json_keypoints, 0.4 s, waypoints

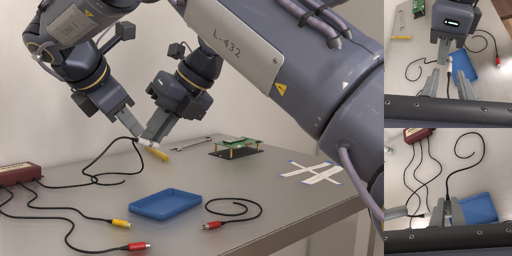R 673 -55 127, 47 27 -84, -7 -94 -34, 10. L 656 10 165, 10 -72 -68, -93 18 -32, 30. Camera -54 620 361, 67 -72 -21, -73 -69 4
{"right": {"points": [617.3, -86.9, 227.7, 674.4, -40.4, 131.8, 672.4, -69.0, 121.5]}, "left": {"points": [644.6, 96.5, 247.4, 632.8, 14.2, 157.3, 679.3, 5.1, 173.5]}}

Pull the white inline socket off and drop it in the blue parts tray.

{"right": {"points": [617.4, -87.3, 227.6, 674.1, -45.6, 130.0, 672.8, -64.4, 123.2]}, "left": {"points": [647.7, 70.8, 212.2, 635.7, -11.5, 122.1, 681.9, -21.3, 138.8]}}
